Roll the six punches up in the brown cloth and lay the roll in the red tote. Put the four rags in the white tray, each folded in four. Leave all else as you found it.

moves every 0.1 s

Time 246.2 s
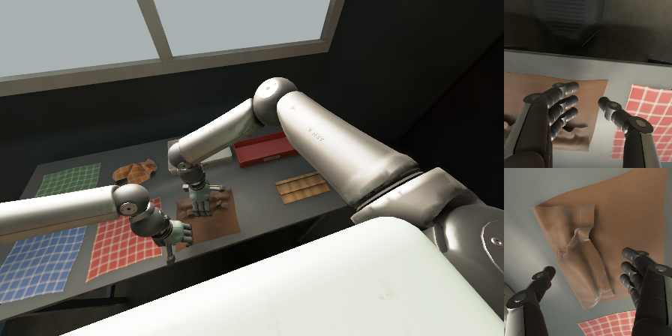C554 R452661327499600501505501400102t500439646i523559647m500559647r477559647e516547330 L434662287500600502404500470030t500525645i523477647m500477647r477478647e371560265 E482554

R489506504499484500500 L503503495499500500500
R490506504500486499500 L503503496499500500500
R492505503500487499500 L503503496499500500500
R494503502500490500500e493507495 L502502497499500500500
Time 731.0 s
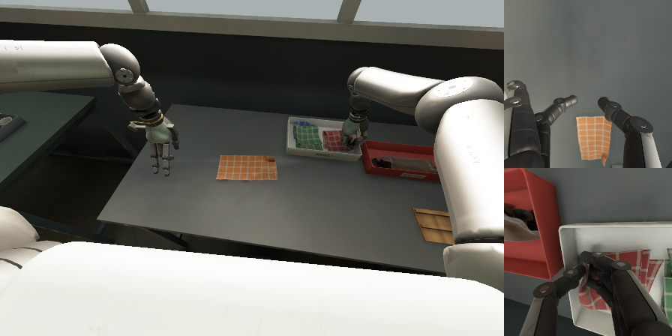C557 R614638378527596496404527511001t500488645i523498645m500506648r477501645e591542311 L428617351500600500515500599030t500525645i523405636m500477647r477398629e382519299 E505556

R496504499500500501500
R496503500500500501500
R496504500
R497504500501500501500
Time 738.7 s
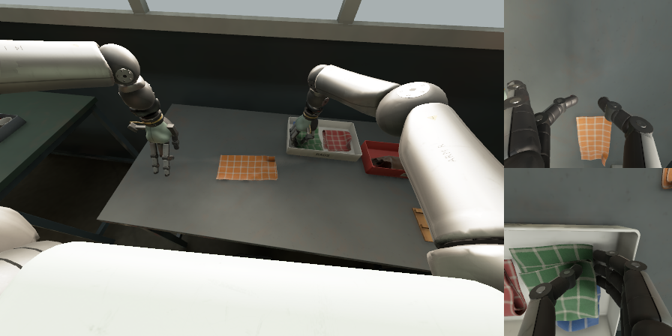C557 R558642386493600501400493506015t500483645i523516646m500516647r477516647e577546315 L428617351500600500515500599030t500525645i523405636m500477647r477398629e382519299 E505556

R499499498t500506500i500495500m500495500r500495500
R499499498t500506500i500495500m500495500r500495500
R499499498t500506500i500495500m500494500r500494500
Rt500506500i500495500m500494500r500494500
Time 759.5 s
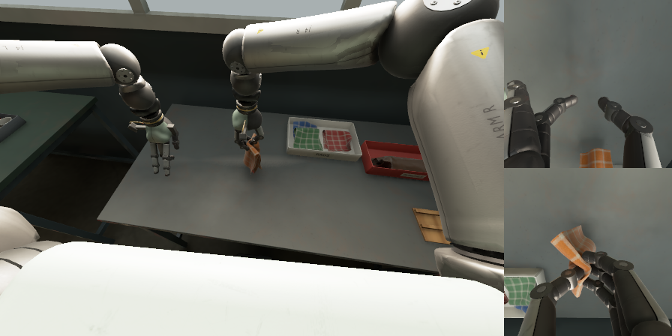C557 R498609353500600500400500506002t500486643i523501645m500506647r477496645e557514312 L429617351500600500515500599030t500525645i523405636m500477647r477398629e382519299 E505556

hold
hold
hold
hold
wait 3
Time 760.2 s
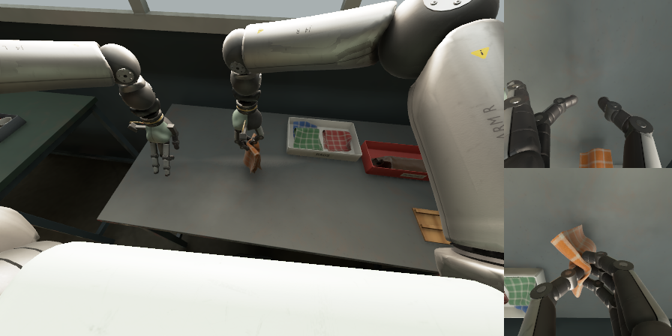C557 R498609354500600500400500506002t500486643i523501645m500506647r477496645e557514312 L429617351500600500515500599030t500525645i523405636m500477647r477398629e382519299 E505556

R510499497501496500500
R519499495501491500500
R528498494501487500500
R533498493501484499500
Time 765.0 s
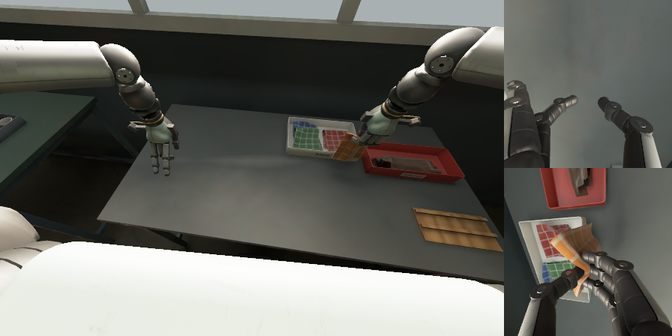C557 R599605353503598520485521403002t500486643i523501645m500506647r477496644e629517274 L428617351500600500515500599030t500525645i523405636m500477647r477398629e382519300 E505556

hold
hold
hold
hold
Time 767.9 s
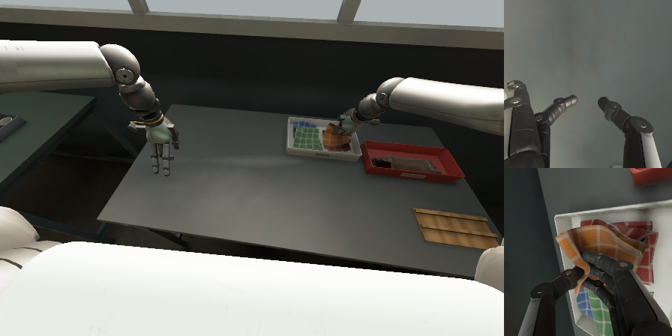C557 R605632396508587549487549414002t500486643i523501645m500506647r477496644e618537293 L428617351500600500515500599030t500525645i523405636m500477647r477398629e382519299 E505556

R503513514
R502513513
R501511510
R500505506
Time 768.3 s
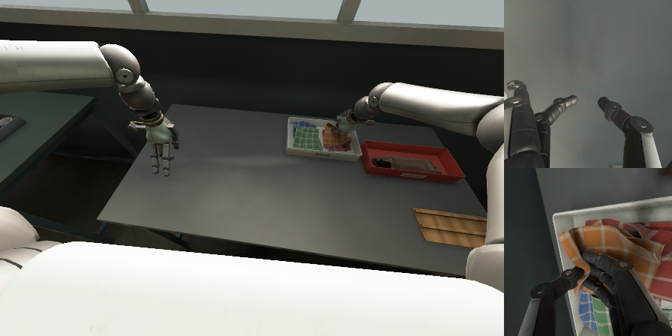C557 R606638402508587549487550414002t500486643i523501645m500506647r477496644e613542298 L428617351500600500515500599030t500525645i523405636m500477647r477398629e382519299 E505556

R501501501
hold
hold
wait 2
Rt500505498i500499499m500495498r500501500
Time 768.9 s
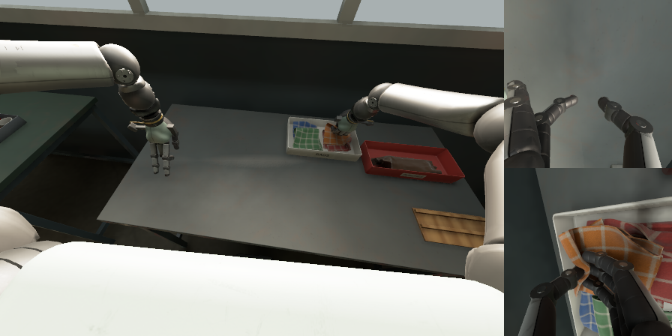C557 R606638402508587549487550414002t500486643i523501645m500506647r477496644e612542298 L428617351500600500515500599030t500525645i523405636m500477647r477398629e382519299 E505556

R500499500t500500499i500507501m500502499r500510502
Rt500495501i500515501m500510500r500518502
R500499500t500493502i500516501m500512500r500518502e498508502
R500499500t500493502i500513501m500511500r500516501
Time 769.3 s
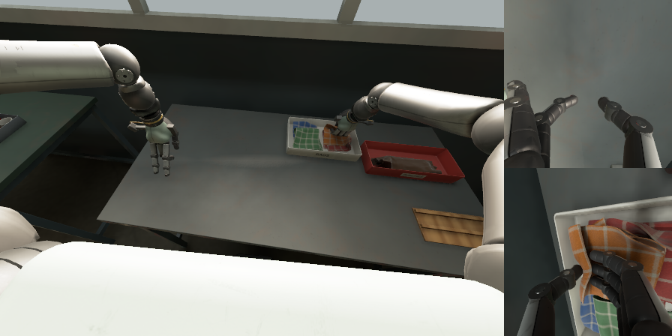C557 R606638403508587549487550414015t500482644i523514646m500515647r477512646e612543299 L428617351500600500515500599030t500525645i523405636m500477647r477398629e382519299 E505556

R500500500
R500500500t500498500i500503500m500503500
R500499500m500501500
R500499500
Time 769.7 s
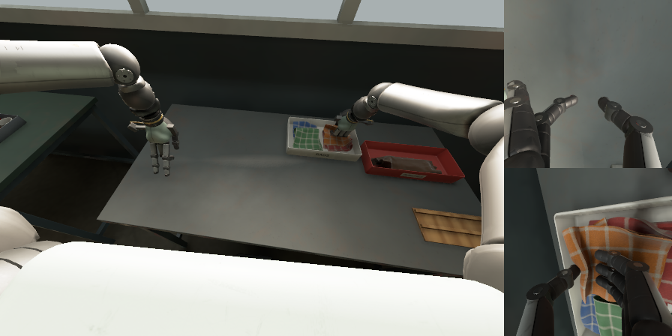C557 R606638403508587549487550414022t500479645i523519647m500519646r477519647e612544299 L428617351500600500515500599030t500525645i523405636m500477647r477398629e382519299 E505556

R500499500
R500499500
R500499500
hold
hold
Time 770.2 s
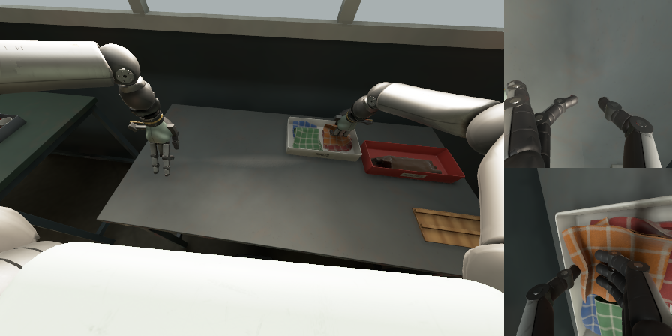C557 R606638404508587549487550414022t500479645i523519646m500519646r477519647e611544299 L428617351500600500515500599030t500525645i523405636m500477647r477398629e382519299 E505556

hold
R501498501502500500500
R501497503503500500500
R501498503504500500500
R500498503504500499500
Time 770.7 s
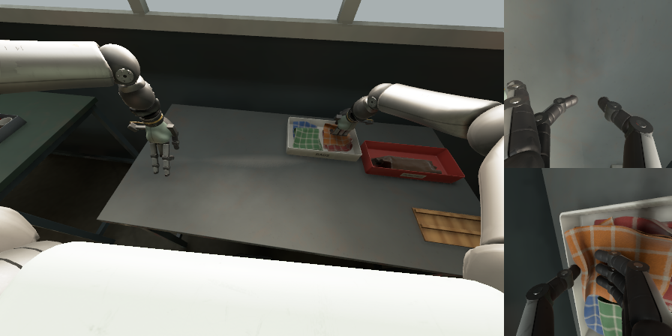C557 R607637405508585552487552416022t500479645i523519646m500519646r477519647e612545299 L428617351500600500515500599030t500525645i523405636m500477647r477398629e382519299 E505556

R500498502
R500498500
hold
hold
hold
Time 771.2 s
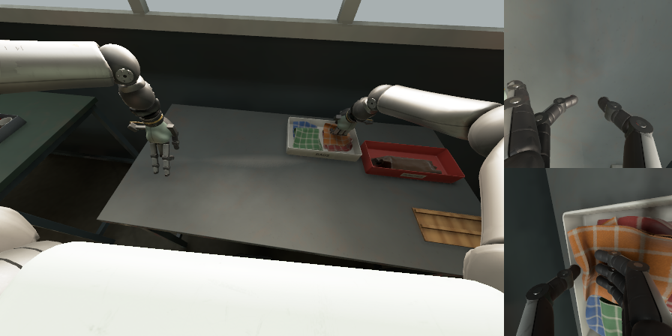C557 R607637406508584554488555417022t500479645i523519646m500519646r477519647e612545298 L428617351500600500515500599030t500525645i523405636m500477647r477398629e382519299 E505556

R500495499t500498500i500502500m500502500r500502500
R500492499t500494500i500506500m500506500r500506500
R500490498t500491500i500509500m500509500r500509500
R500490497i500507500m500507500r500507500
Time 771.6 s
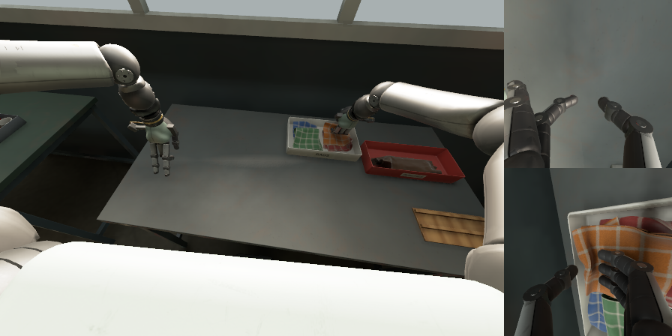C557 R607634406508584554488555417033t500474645i523525647m500525646r477525647e613543298 L428617351500600500515500599030t500525645i523405636m500477647r477398629e382519299 E505556

R501489497499500501500
R501487495
R502480492498500500500
R503476487496500500500
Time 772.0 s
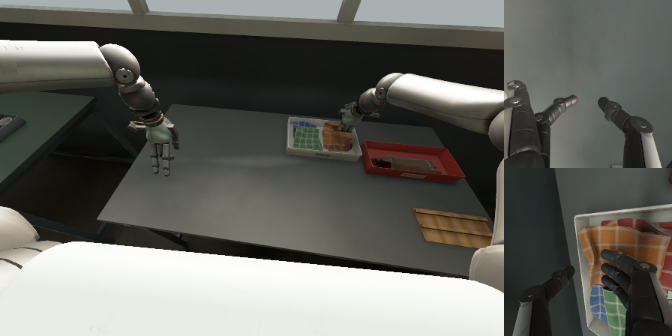C557 R607628403508585552487553416039t500470645i523528647m500528647r477528647e615540296 L428617351500600500515500599030t500525645i523405636m500477647r477398629e381519299 E505556

R505476481495500501500
R507480476494500501500
R508485474494500501500
R509487472493500501500
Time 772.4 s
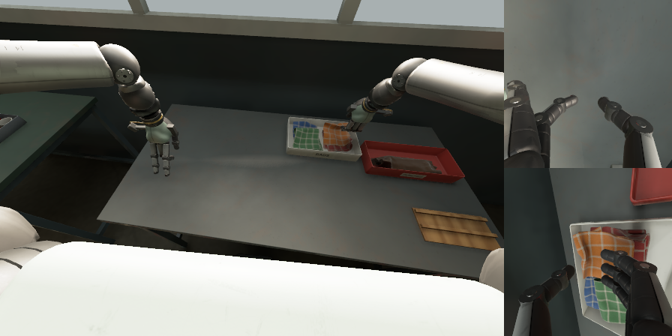C557 R610620393507589545486545412039t500470645i523528647m500528647r477528647e620534291 L428617351500600500515500599030t500525645i523405636m500477647r477398629e382519299 E505556

R510489470493500501500
R509489470493500501500
R508489471493500501500e506489491
R508489471493500501500
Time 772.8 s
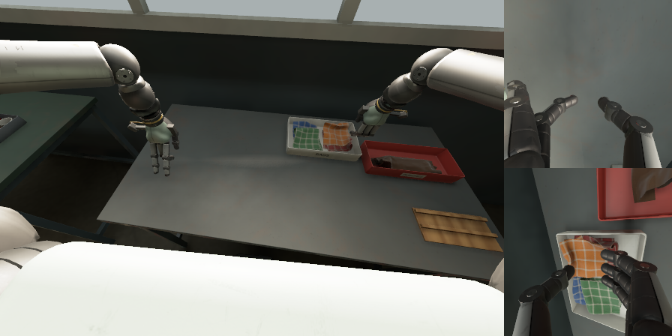C557 R614616380505593535486536408039t500470645i523528647m500528647r477528647e625529285 L428617351500600500515500599030t500525645i523405636m500477647r477398629e381519299 E505556

R509489471493500501500
R508490472493500501500
R507491476494500501500
R505494482495499500500
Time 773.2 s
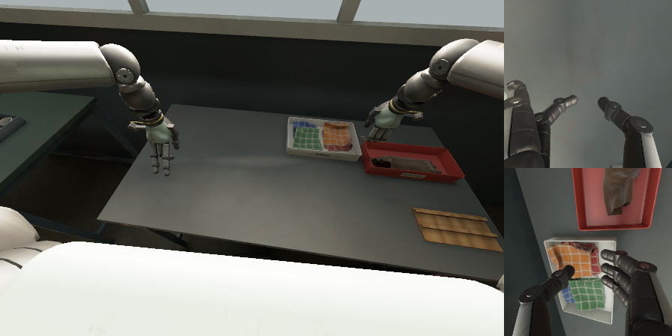C557 R617612370504596527485528405039t500470645i523528647m500528647r477528647e628526279 L428617351500600500515500599030t500525645i523405636m500477647r477398629e381519300 E505556

R503496490
R500498496499500500500
hold
hold
R496506505499500500500t500501500i500498500m500498500r500498500
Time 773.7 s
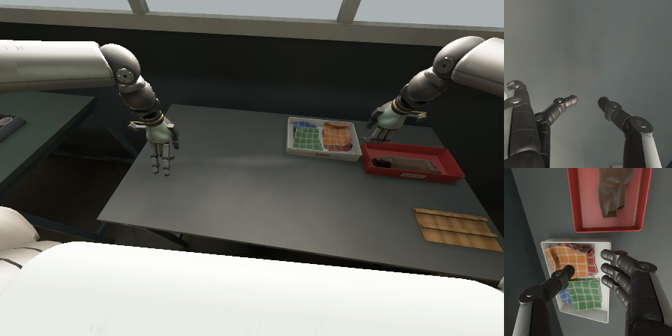C557 R617611368504597526486526404039t500470645i523528647m500528647r477528647e629526278 L428617351500600500515500599030t500525645i523405636m500477647r477398629e382519300 E505556

R491514511498500500500t500505500i500495500m500495500r500495500
R485521516497500500500
R483524520497500501500t500501500i500499500m500499500r500499500
R482526521497500501500t500504499i500498499m500498499r500497499
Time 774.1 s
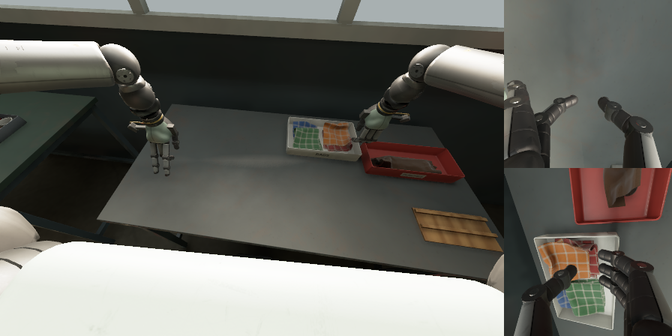C557 R612620375503598521486522403032t500474645i523524647m500524646r477524647e622529288 L428617351500600500515500599030t500525645i523405636m500477647r477398629e382519300 E505556

R483525519497500500500t500499500i500499500m500501500r500499500
R485522516498500500500t500504500i500498500m500498500r500498500
R489517512499500500500t500506499i500497500m500497500r500497500
R494514507t500509498i500496499m500495499r500495499
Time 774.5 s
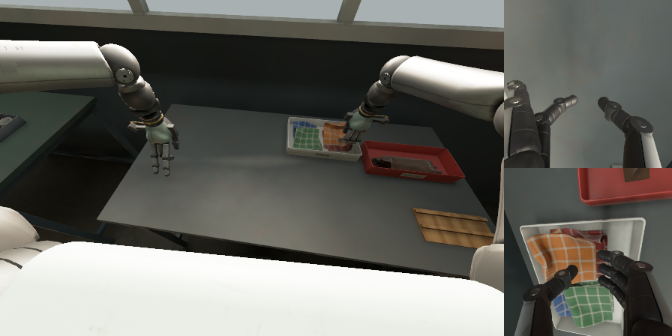C557 R606630382502598517486518403028t500476644i523522646m500523646r477522646e611535299 L428617351500600500515500599030t500525645i523405636m500477647r477398629e382519299 E505556

R498512504t500499500i500501500m500501500r500501500
R499512503
R499512502500500500500m500503501
R502509501t500497501
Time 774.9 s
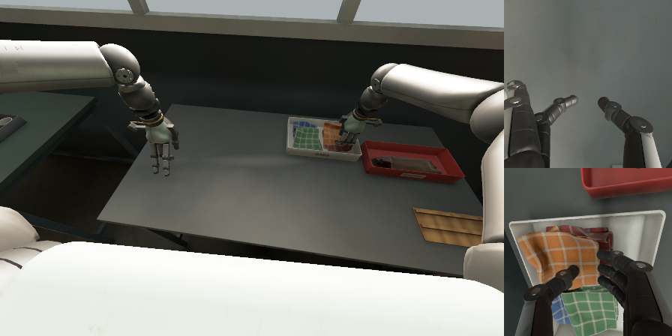C557 R605636385502598517486517403028t500477644i523522646m500523646r477522646e608539301 L428617351500600500515500599030t500525645i523405636m500477647r477398629e381519299 E505556

R506507500
R508503499
R508501497
R509500497
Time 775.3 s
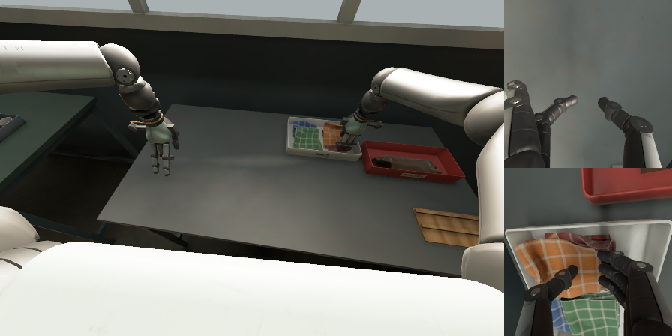C557 R608638385502598517486517403030t500476645i523523646m500524647r477523646e608540301 L428617351500600500515500599030t500525645i523405636m500477647r477398629e382519299 E505556

R508501497
R507501498
R506501498
R506502498
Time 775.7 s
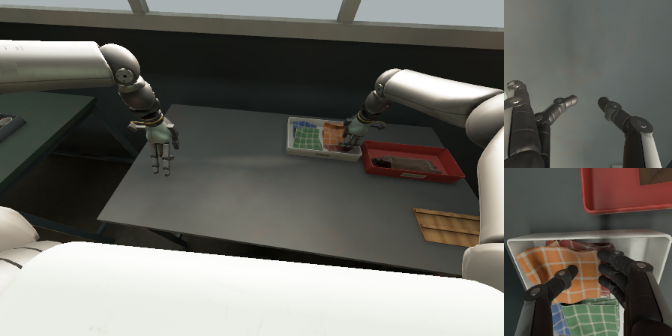C557 R611639384502598517486517403030t500475645i523523646m500524647r477523646e609541301 L428617351500600500515500599030t500525645i523405636m500477647r477398629e382519299 E505556

R505502497
R505502498
R504502498
R504502498
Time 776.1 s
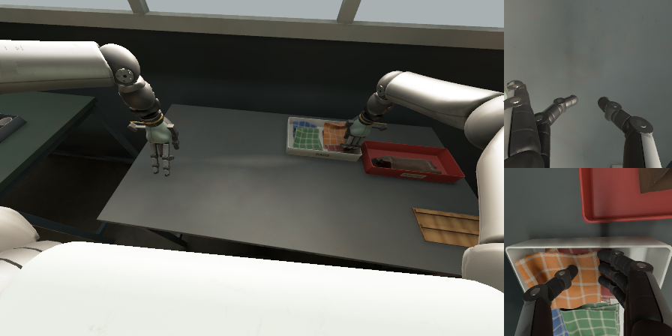C557 R613640384502598517486517403030t500475645i523523646m500524647r477523646e609542301 L428617351500600500515500599030t500525645i523405636m500477647r477398629e381519299 E505556

R505501498
R503501498
Ri500501501
hold
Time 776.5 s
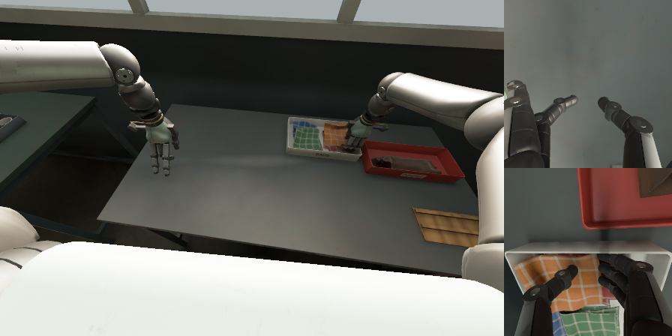C557 R615641384502598517486517403030t500475645i523523647m500524647r477523646e610542301 L428617351500600500515500599030t500525645i523405636m500477647r477398629e382519299 E505556

hold
hold
R500493499i500499500
R500488499t500504499i500497499m500498499r500498499
R499486500t500501500i500498500m500498500r500499500
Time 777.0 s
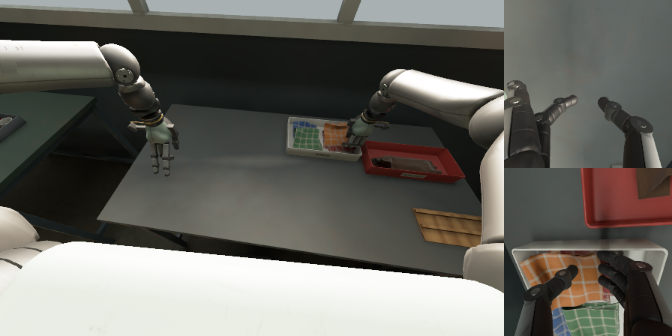C557 R615638384502598517486518403028t500477645i523522646m500523646r477522646e610541300 L428617351500600500515500599030t500525645i523405636m500477647r477398629e381519299 E505556

R499487502501500500500t500502500m500499500
R496486509503500499500t500504499i500497500m500497500r500498500
R494485516505500499500t500500501i500499500m500500501r500501500
R492485521507500499500m500499500r500499500
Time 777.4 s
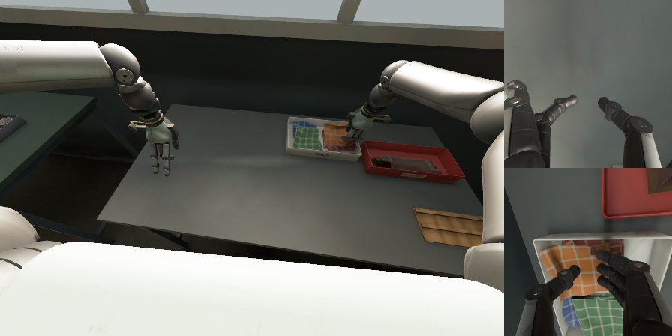C557 R613632390503597522486523404025t500478645i523520647m500521647r477521646e609539301 L428617351500600500515500599030t500525645i523405636m500477647r477398629e381519299 E505556

R491487524507500499500t500499501i500501500
R489493526507500499500
R486499526507500499500
R488503523506500499500
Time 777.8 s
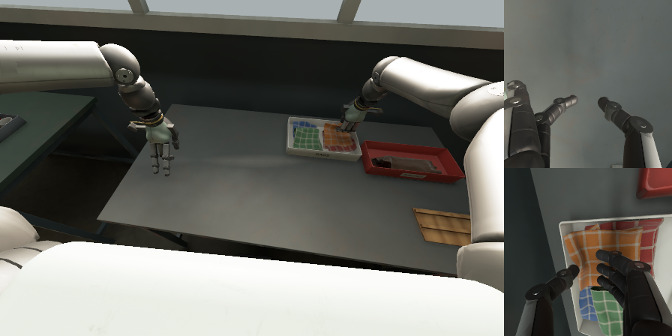C557 R609630400505595531486531406026t500477645i523521647m500521647r477521646e603540305 L428617351500600500515500599030t500525645i523405636m500477647r477398629e382519299 E505556

R489503520505500500500
R493504513503500500500
R497505506
R500507501
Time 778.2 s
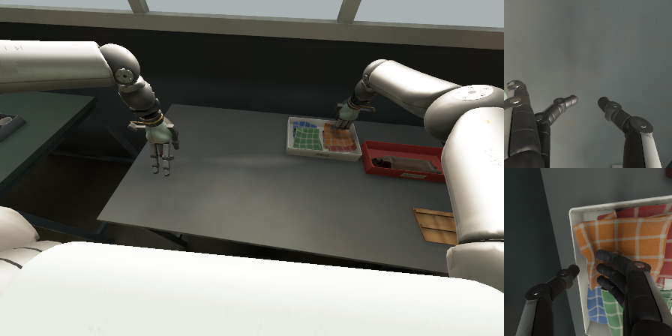C557 R606632407505594535486535407026t500478645i523521647m500521647r477521646e596544308 L428617351500600500515500599030t500525645i523405636m500477647r477398629e382519299 E505556

R501507499
R500504499
hold
hold
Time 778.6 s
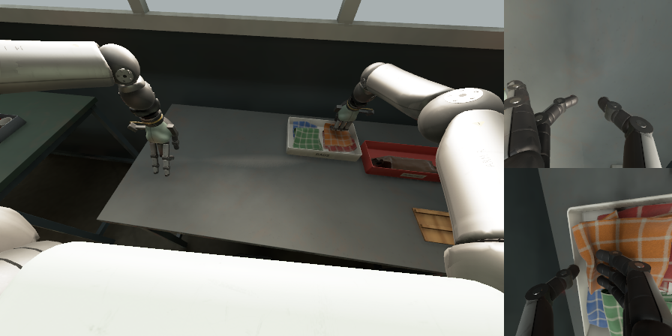C557 R606634407505594535486535407026t500478645i523521647m500521647r477521646e595546309 L428617351500600500515500599030t500525645i523405636m500477647r477398629e381519299 E505556

hold
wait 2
R501499496
hold
hold
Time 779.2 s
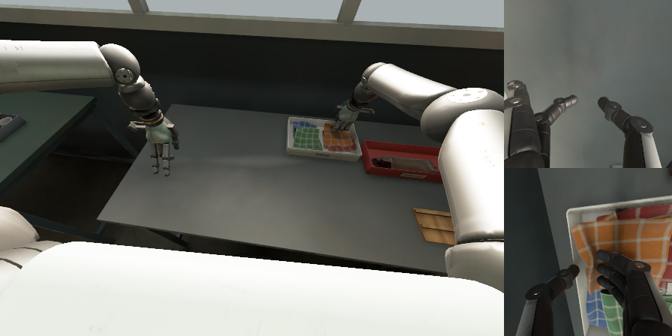C557 R606634407505594535486535407026t500478645i523521647m500521647r477521646e596545308 L428617351500600500515500599030t500525645i523405636m500477647r477398629e382519299 E505556

hold
Rt500502500i500498500m500498500
R499501497t500503499i500499500m500499500
R499503496t500506498i500497499m500497499r500498500
R500505496t500501500i500499500m500499500r500501501
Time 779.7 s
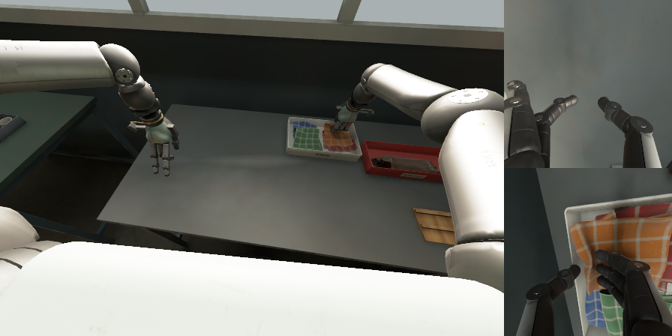C557 R606635407505594535487535407023t500479645i523520647m500520647r477521646e596546308 L428617351500600500515500599030t500525645i523405636m500477647r477398629e382519299 E505556

R500505497r500499500
R500505497r500499500
R500504498501500500500
R500504498
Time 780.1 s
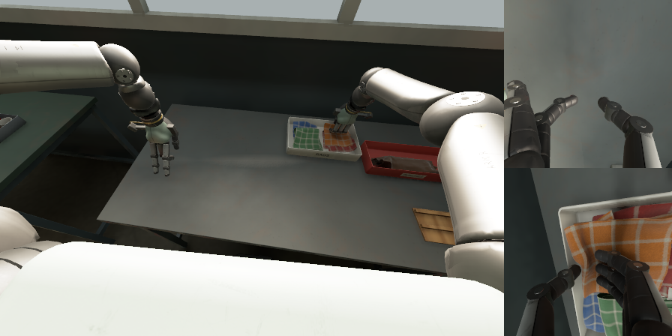C557 R606637406505593535486536408021t500480645i523519647m500519646r477520646e597547308 L428617351500600500515500599030t500525645i523405636m500477647r477398629e382519299 E505556

R500504498
R500505498
R500504497
hold
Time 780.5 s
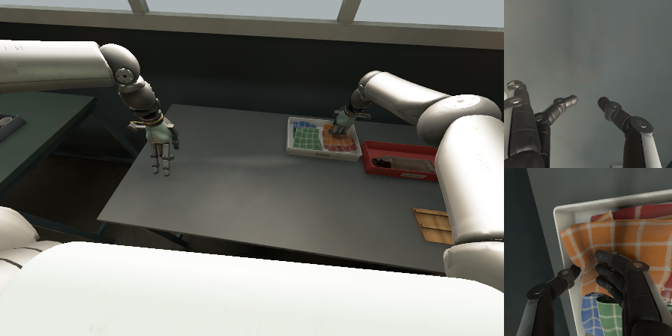C557 R606640406505593536486536408021t500480645i523519647m500519646r477519646e597548308 L428617351500600500515500599030t500525645i523405636m500477647r477398629e382519299 E505556

R500499498
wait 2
Rr500501501
Rt500504500i500497500m500497500r500498500
Rt500505500i500495500m500495500r500496500
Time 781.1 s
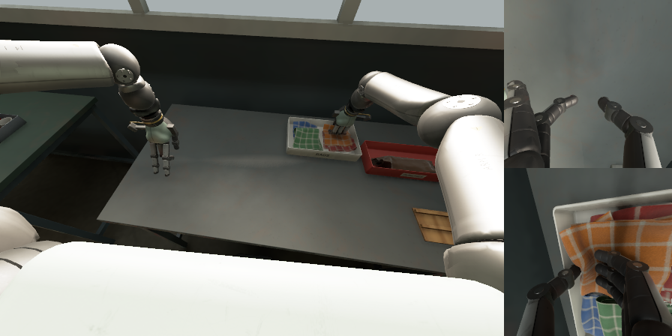C557 R605640406505593536486536408019t500481645i523518647m500518646r477518646e597548308 L428617351500600500515500599030t500525645i523405636m500477647r477398629e382519299 E505556

R500500499t500505500i500495500r500495500
Rt500505500i500495500m500495500r500496500
Rt500505500i500495500m500495500r500496500
Rt500505500i500495500m500495500r500496500
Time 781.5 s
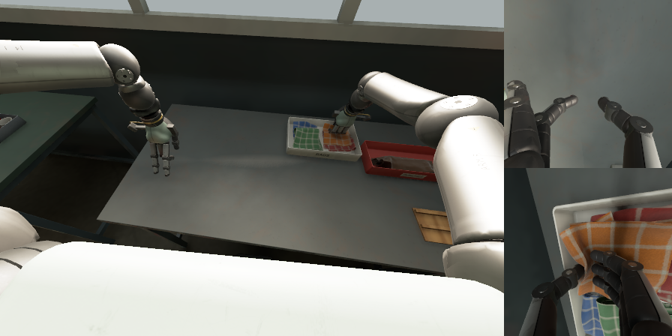C557 R606640406505593536486536408008t500487645i523512647m500512647r477513646e596549308 L428617351500600500515500599030t500525645i523405636m500477647r477398629e382519299 E505556

Rt500505500i500495500m500495500r500496500
Rt500505500i500495500m500495500r500496500
Rt500505500i500495500m500495500r500495500
Rt500506500i500494500m500494500
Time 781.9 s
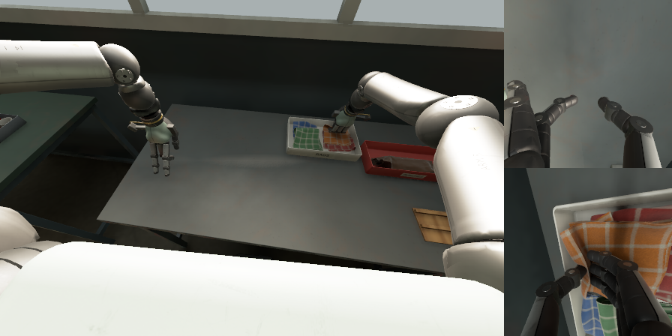C557 R605640407505593536486536408002t500489646i523507647m500510648r477509647e596549308 L428617351500600500515500599030t500525645i523405636m500477647r477398629e382519299 E505556

Rt500507499i500494499m500493499r500495500
Rt500502499i500493500m500491499r500495500
Ri500494499m500496498r500494500
Rr500493499
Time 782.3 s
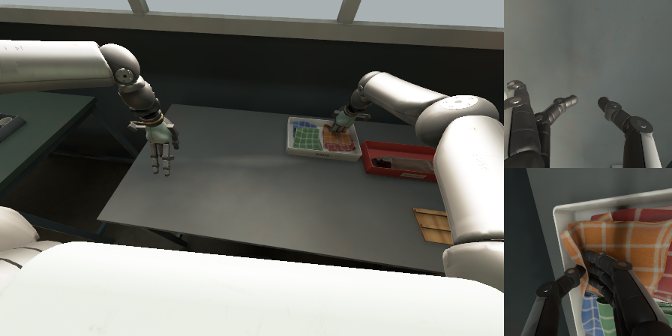C557 R606640407505593536486536408003t500488647i523503648m500508649r477506648e596549308 L428617351500600500515500599030t500525645i523405636m500477647r477398629e382519299 E505556

Rt500510496i500497498m500493497r500497498
Rt500514495i500496498m500491497r500497498
Rt500516493i500495497m500489496r500497497
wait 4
R500499499
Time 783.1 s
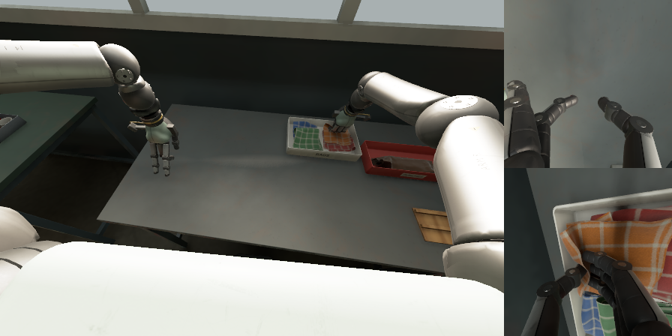C557 R605640407505593536486536408002t500489646i523501646m500510649r477504646e596549308 L428617351500600500515500599030t500525645i523405636m500477647r477398629e382519299 E505556

hold
R500500499
hold
hold
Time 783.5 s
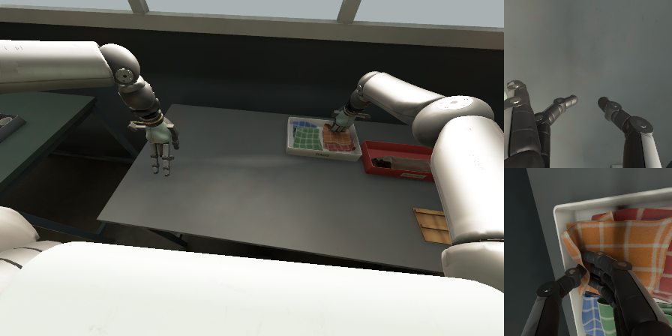C557 R605640407505593536486536408002t500489646i523501646m500510649r477504646e595549309 L428617351500600500515500599030t500525645i523405636m500477647r477398629e382519299 E505556

hold
hold
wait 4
R500494496
R500488494
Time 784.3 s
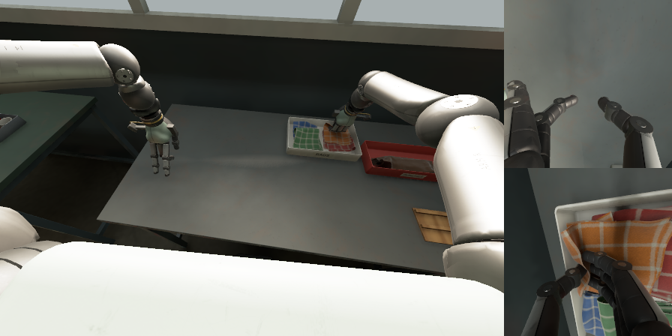C557 R606639407505593536486536408002t500490646i523501646m500510649r477504646e596549308 L428617351500600500515500599030t500525645i523405636m500477647r477398629e382519299 E505556

R500486492
R500487491
R499488491
R499489490499500500500e504489497
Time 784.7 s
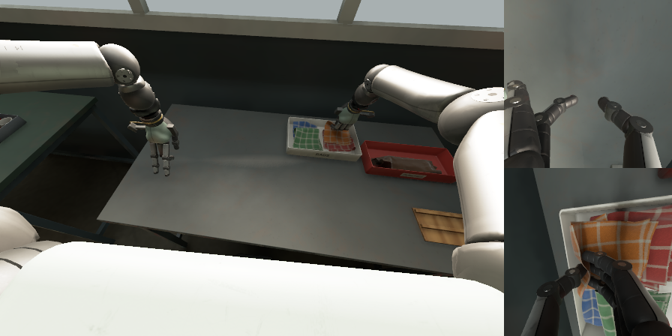C557 R605634404505593536486536408002t500490646i523501646m500510649r477504646e601544306 L428617351500600500515500599030t500525645i523405636m500477647r477398629e381519299 E505556

R499489489
R499488489
R499489489
R499489490499500500500
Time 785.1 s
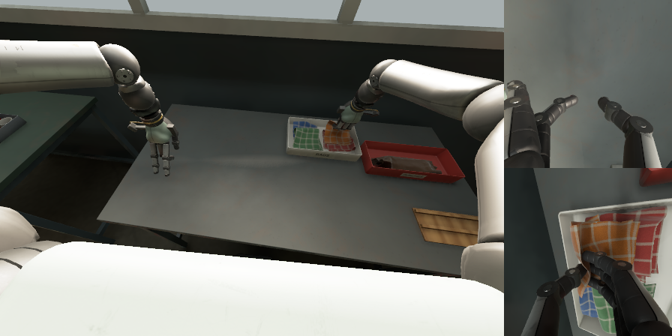C557 R605629399505594535486535407002t500490646i523501646m500510649r477504646e606538303 L428617351500600500515500599030t500525645i523405636m500477647r477398629e382519299 E505556

R498489490
R498489490
R499489490
R500490491
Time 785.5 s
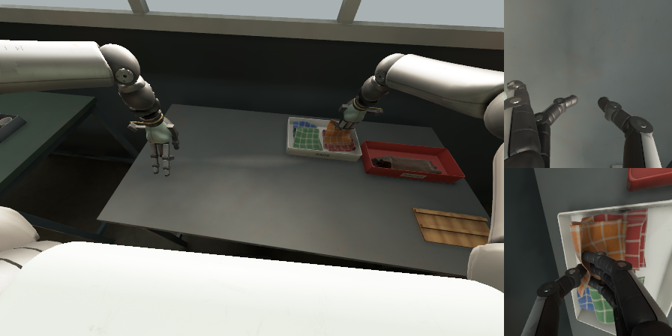C557 R604625396505594534486535407002t500490646i523501646m500510649r477504646e610535300 L428617351500600500515500599030t500525645i523405636m500477647r477398629e382519299 E505556

R499493494
hold
hold
hold
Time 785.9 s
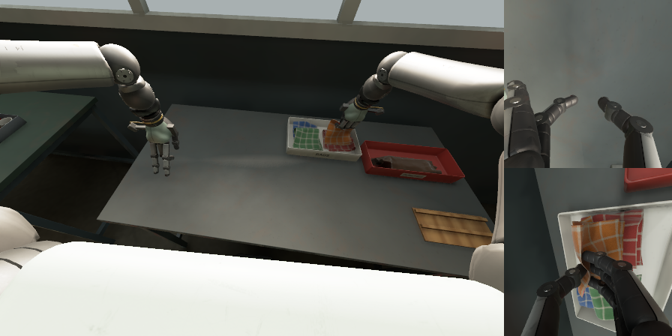C557 R604624395505594534486535407002t500490646i523501646m500510649r477504646e611534299 L428617351500600500515500599030t500525645i523405636m500477647r477398629e382519299 E505556

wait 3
R500499499
hold
R500500499
hold
hold
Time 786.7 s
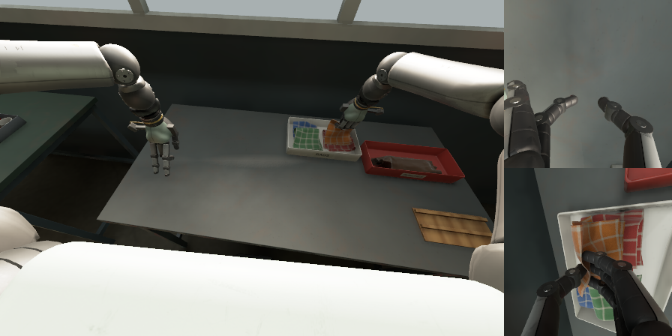C557 R604624395505594534486535407002t500490646i523501646m500510649r477504646e611534299 L428617351500600500515500599030t500525645i523405636m500477647r477398629e382519299 E505556

hold
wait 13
R500495495499500500500
R499491492498500501500
R498489491498500501500
